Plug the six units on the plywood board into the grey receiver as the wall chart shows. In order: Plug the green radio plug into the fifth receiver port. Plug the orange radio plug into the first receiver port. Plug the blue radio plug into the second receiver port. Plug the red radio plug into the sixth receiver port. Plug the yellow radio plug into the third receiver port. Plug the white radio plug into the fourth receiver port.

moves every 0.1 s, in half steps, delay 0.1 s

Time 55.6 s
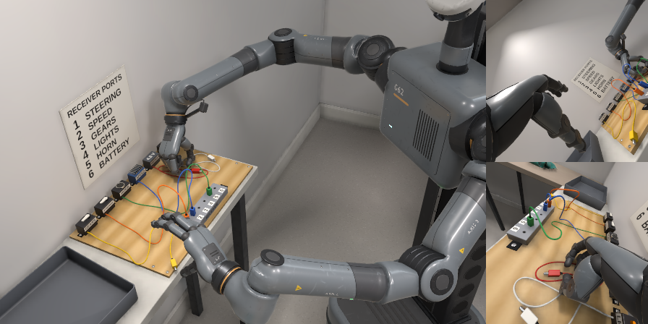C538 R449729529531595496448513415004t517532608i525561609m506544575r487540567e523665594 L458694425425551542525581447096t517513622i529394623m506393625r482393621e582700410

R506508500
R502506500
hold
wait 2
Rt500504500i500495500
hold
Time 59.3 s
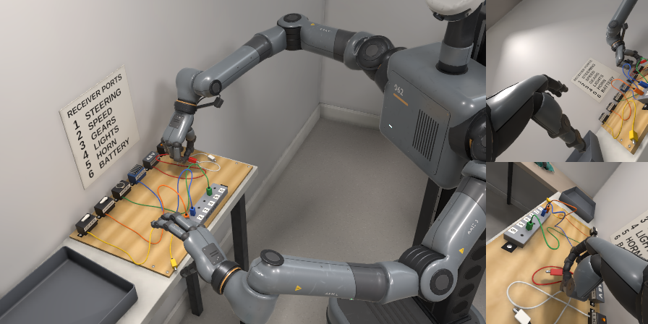C538 R448716529499600500446499416000t518536608i524549609m506544566r487542559e531656604 L458694425425551542525581447096t517513622i529394623m506393625r482393621e582700410

R513440485504502536500t500504499i500497498
R518434473504502538500
R518432463506500538500m500500501r500500501
R521436453506500538500t500504498
R524444443504502538500
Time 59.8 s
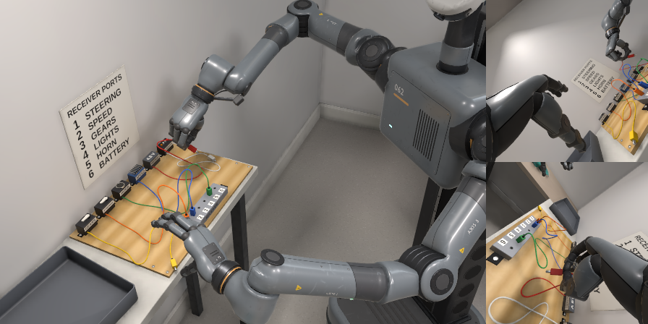C538 R451698521464593505447484417000t518536608i524549609m506544566r487542559e537650610 L458694425425551542525581447096t517513622i529394623m506393625r482393621e582700410

R526456435504502538500e488518493
R528468432504500538500i500495497
R530482430506500538500i500496497m500500499r500500499
R534502432506502540500
R542526442504502540500t500505498i500495497m500500498r500501498
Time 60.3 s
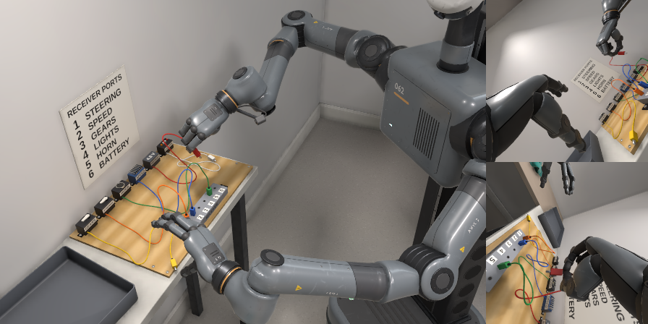C538 R459690503434574509455469416000t518536608i524549609m506544566r487542559e531661604 L458694425425551542525581447096t517513622i529394623m506393625r482393621e582700411

R542546467504502540500t500506497
R540560496506500540500i500494496m500501498e516566499
R533564520506500538500t500507497r500500499e529552514
R524556530504500538500e531542514
R516540527504502536500e525532512
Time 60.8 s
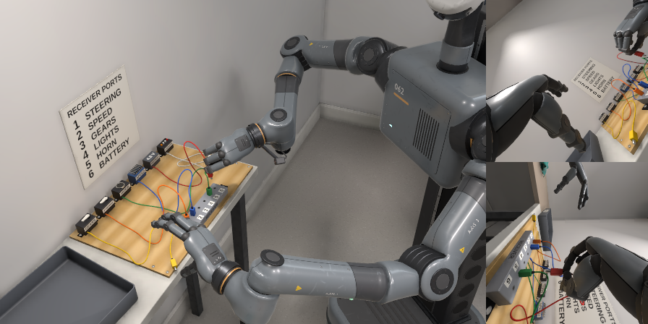C538 R468703502412545512467458416000t518537608i524549609m506545564r486542557e536678604 L458694425425551542525581447096t517513622i529394623m506393625r482393621e582700411

R509524517504500526500
R505512508503500516500t500506497
R502506504501500510500t500504498i500496497
Rt500503499i500497498m500499501r500500501
R500500502m500499502r500500502
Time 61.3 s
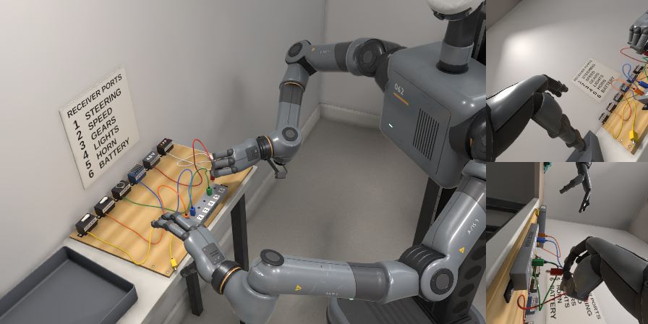C538 R469706505406531513473455415000t518537608i524549609m506545564r486542557e538681605 L458694425425551542525581447096t517513622i529394623m506393625r482393621e582700411

Rm500499503r500499502
Rr500499502
R500500500
Rm500500501
hold
R500502500502500500500
R502506502506500498500
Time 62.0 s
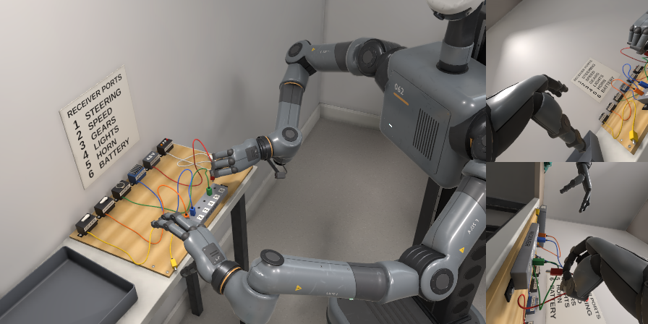C538 R469706505406531513473455415000t518537608i524549609m506544567r487541560e538681605 L458694425425551542525581447096t517513622i529394623m506393625r482393621e582700411

R502512502508500497500
R502522502506500494500
R502526502506500496500
R500522500
R500516500
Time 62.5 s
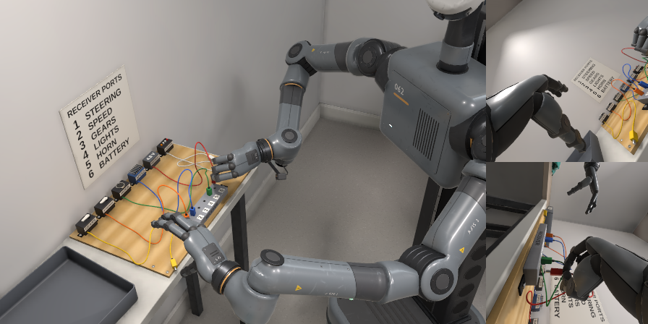C538 R469711505407533515472461412000t518537608i524549609m506544567r487541560e538682605 L458694425425551542525581447096t517513622i529394623m506393625r482393621e582700411

R502510500
R500508500
hold
R500504500
Rt500504498i500496497
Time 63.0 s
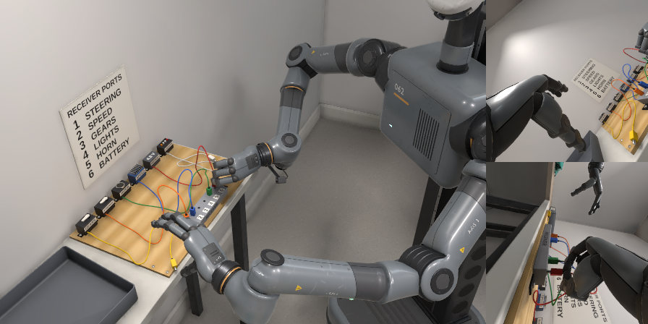C538 R469714505407533515472461412000t518537608i524549609m506544567r487541560e538683605 L458694425425551542525581447096t517513622i529394623m506393625r482393621e582700411

Ri500495497m500500499
Rt500505498m500500498r500501499
Rt500506497i500494496r500501498
Rm500501498
Ri500493496m500501498r500501498
hold
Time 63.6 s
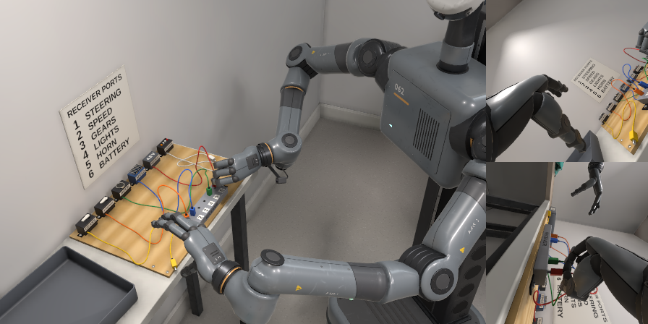C538 R469714505407533515472461412000t518537608i524549609m506545564r486543557e538683605 L458694425425551542525581447096t517513622i529394623m506393625r482393621e582700411

R500504500
R498510500
R498516502
R498522504
R498526506
R498526506
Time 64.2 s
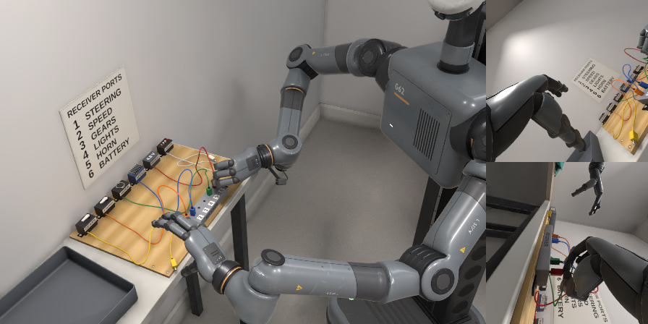C538 R469715505407532515473461412000t518537608i524549609m506545564r486543557e539685604 L458693425425551542525581447096t517513622i529394623m506393625r482393621e582700411

hold
R498516504t500506497
R500508502
R500502500
R500500500
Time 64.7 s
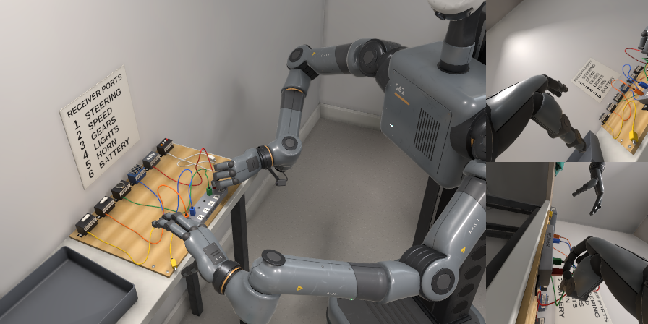C538 R469715505407533515472461412000t518537608i524549609m506545564r486543557e539685604 L458694425425551542525581447096t517513622i529394623m506393625r482393621e582700411

R500500502
hold
hold
Ri500494496
Rt499502498i500500498m500499503r500498503
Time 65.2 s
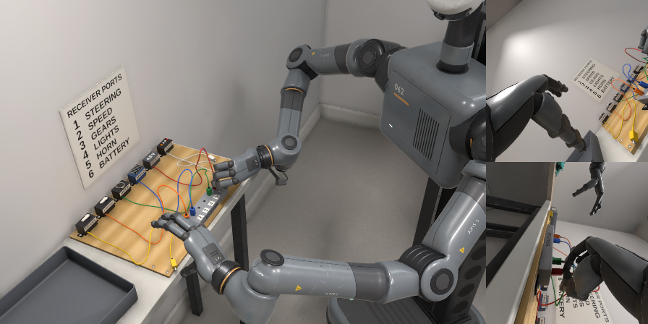C538 R469715505407533515472461412000t518537608i524549609m506545564r486543557e539685604 L458694425425551542525581447096t517513622i529394623m506393625r482393621e582700410

Rt499497499i501508499m500498508r500499505
Rt499495500i501512500m500500508r500497508
R500498500t499494501i501511501m500500506r500498507
Rt500496501i501506501m500500505r500499505
Rm500500503
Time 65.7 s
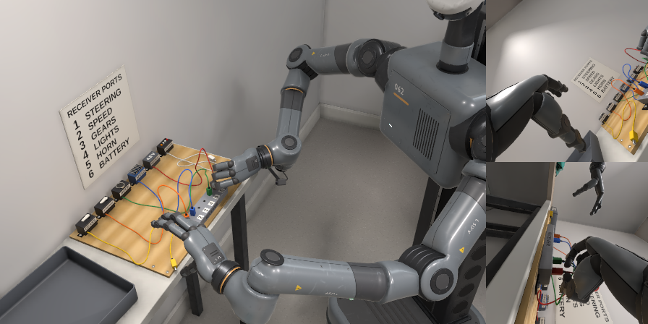C538 R469715505407533515472461412004t517532608i525561609m506544573r487540566e539685604 L458694425425551542525581447096t517513622i529394623m506393625r482393621e582700411

hold
R502498500
R504496500
R508494498
R518488495e498494500
R522484493498502498500
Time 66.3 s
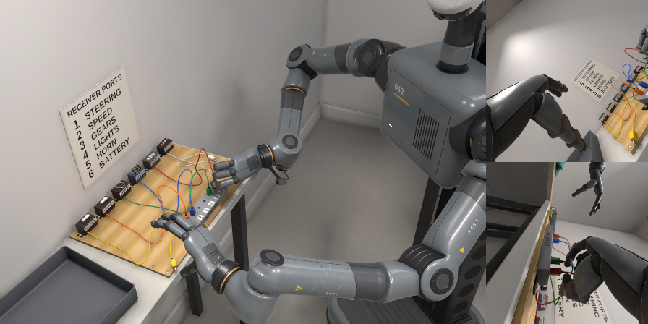C538 R470714505407533515472461412005t517531608i525561609m506544575r487540566e539684605 L458694425425551542525581447096t517513622i529394623m506393625r482393621e582700411

R513482489493506492500
R499480482487510485500
R490474473483514481500
R486470463481516477500
R485464455480518475500
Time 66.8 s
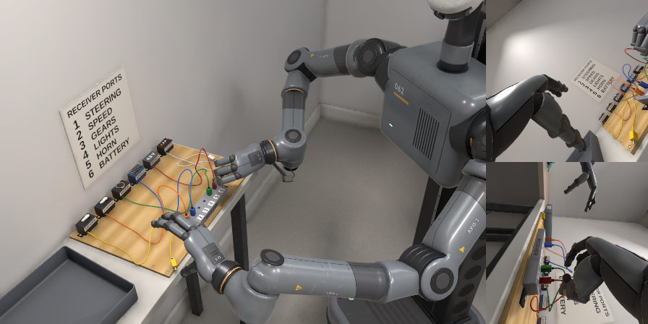C538 R471709500413546519460456420005t517531608i525561609m506544575r487540566e535688598 L458694425425551542525581447096t517513622i529394623m506393625r482393621e582700411

R485464451480518475500
R483466451480516475500e464518432
R479470449479516477500e464512428
R477472446479516477500
R477476444480518475500
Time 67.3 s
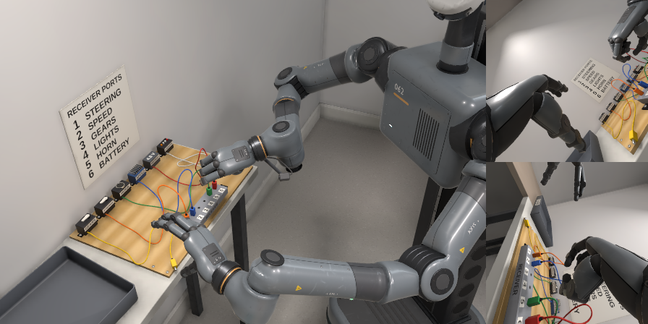C538 R467701487430569520437454437005t517531608i525561609m506544575r487540566e526694579 L458694425425551542525581447096t517513622i529394623m506393625r482393621e582700411

R477482444480518475500
R475486444479516477500
R473492444479516477500
R473498444479516477500
R471504446479516477500
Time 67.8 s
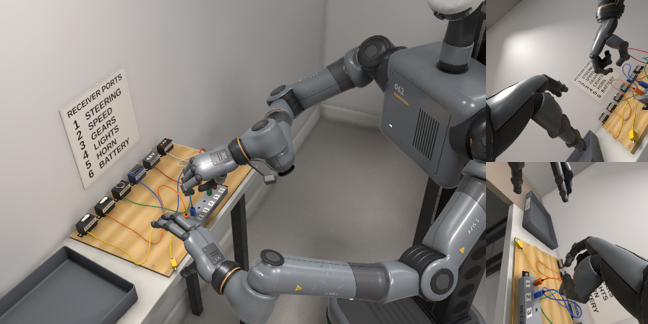C538 R461698471452586514418462457005t517531608i525561609m506544575r487540566e521695557 L458694425425551542525581447096t517513622i529394623m506393625r482393621e582700411

R471510446479516477500
R471518448479518477500
R469526452479518477500
R469534458479516477500
R470540466479516477500
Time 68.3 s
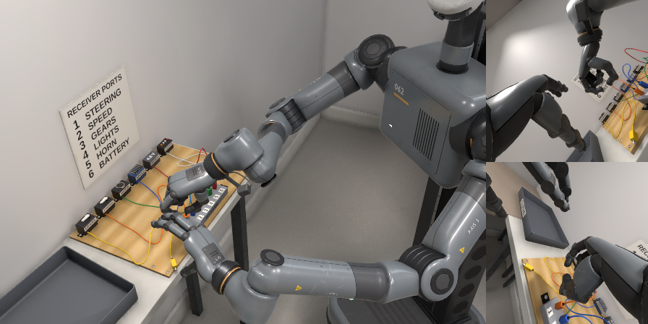C538 R453703456475597503405476478005t517531608i525561609m506544575r487540566e521693539 L458694425425551542525581447096t517513622i529394623m506393625r482393621e582700411

R474548472479516477500e506494468
R475554480477518477500
R477558489477518477500
R480556493479516477500
R486548499479516477500
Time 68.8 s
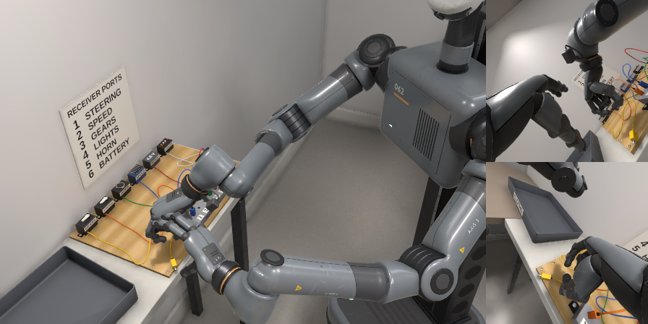C538 R447718450497599485400497496005t517531608i525561609m506544575r487540566e523692531 L458694425425551542525581447096t517513622i529394623m506393625r482393621e582700411

R492536502481516479500
R496522504487512485500
R498510502491506491500
R498506502494504496500
R498502500498502498500
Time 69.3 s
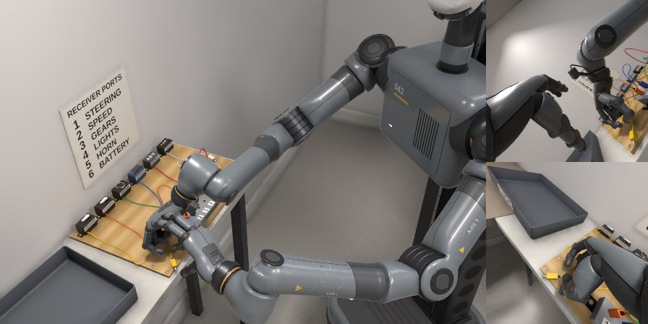C538 R446725449510595472401512506005t517531608i525561609m506544575r487540566e524693530 L458694425425551542525581447096t517513622i529394623m506393625r482393621e582700411

R500500500
R500498500500500500500
hold
hold
hold
R504512498500498500500
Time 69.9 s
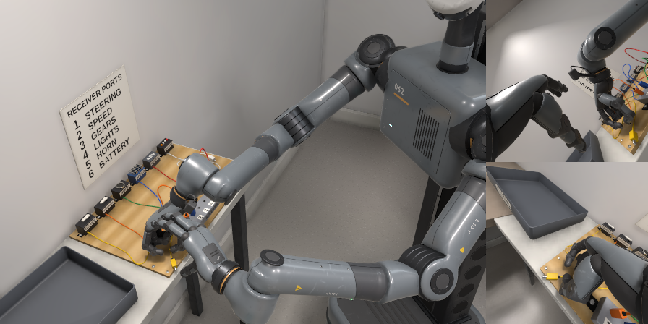C538 R446725449510595471401513507005t517531608i525561609m506544575r487540566e524693530 L458694425425551542525581447096t517513622i529394623m506393625r482393621e582700411

R506522494500496500500
R506522492e500502502
R502514492e496496504
R500508496e494494506
R502506498e496496506
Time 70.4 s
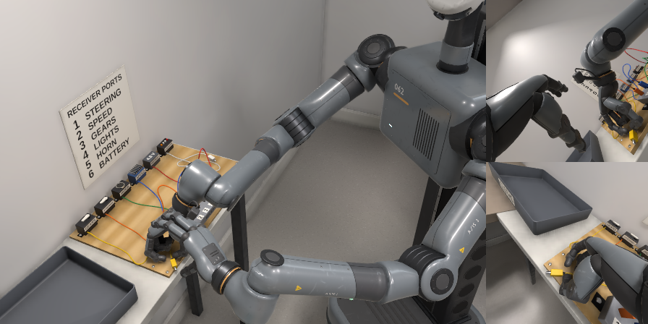C538 R447730448511595471401513505005t517531608i525561609m506544575r487540566e524693530 L458694425425551542525581447096t517513622i529394623m506393625r482393621e582700411

R502506500
Ri500500501
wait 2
Rt500505500i500496501
hold
Ri500495500
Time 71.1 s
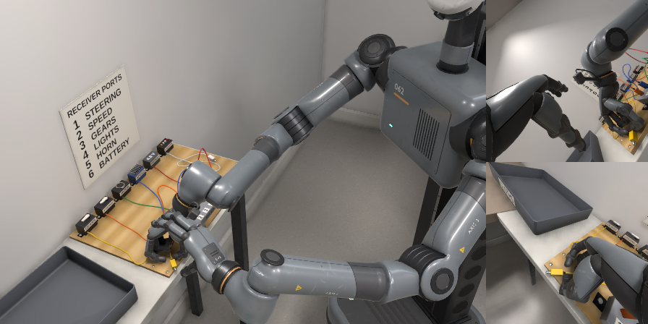C538 R447730448510595471401512505002t517533608i525560609m506544575r487540566e524693531 L458694425425551542525581447096t517513622i529394623m506393625r482393621e582700411

Rt500503500i500495500
Rt500503500i500495500
Ri500495500
Rt500503500i500495500
Rt500504500i500495500
